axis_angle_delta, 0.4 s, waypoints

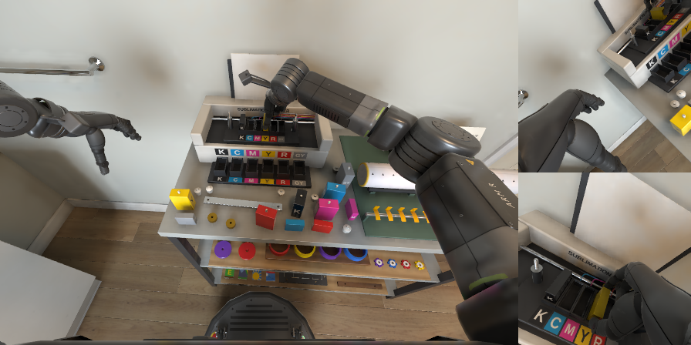R 644 -22 137, 2 19 -98, 100 -7 1, 32, tips 16 14 124, 15 77 125, 6 45 63, -10 43 56, -22 41 51. L 439 342 193, 0 0 -100, -97 25 0, 96, tips 15 12 123, 21 -106 124, 4 -106 125, -13 -107 122, -28 -104 102. Base. Head 0 50. Camera 81 2 562, 62 0 -78, 0 -100 0

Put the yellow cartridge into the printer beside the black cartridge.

right position: -0.1 0.0 2.6; rotation: -0.99 0.12 -0.01 8.4; gripper: 3.8; thumb: 0.0 -0.5 0.0; index: 0.0 0.4 0.0; middle: 0.0 0.0 0.0; ring: 0.0 0.0 0.0; little: 0.0 0.0 0.0
left position: 0.0 0.0 0.0
base: 0.0 0.0 0.0
